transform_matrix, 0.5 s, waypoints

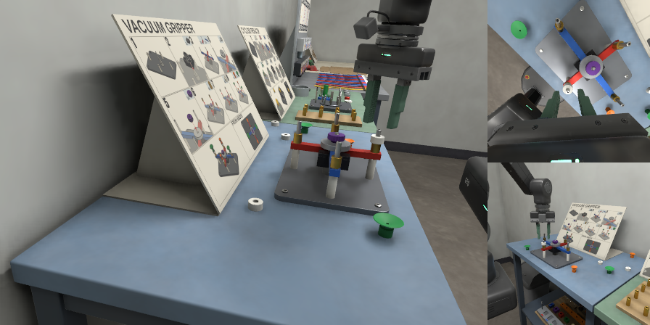R 375 68 123, 0 0 -100, 85 -52 0, 35. Camera 426 703 257, 27 -89 -36, -95 -31 5
matrix: 0.522 0.853 0.002 0.375 0.853 -0.522 -0.001 0.068 0.000 0.002 -1.000 0.123; gripper: 0.035

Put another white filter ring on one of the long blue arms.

matrix: 0.435 0.900 0.003 0.440 0.900 -0.435 -0.005 -0.013 -0.003 0.005 -1.000 0.141
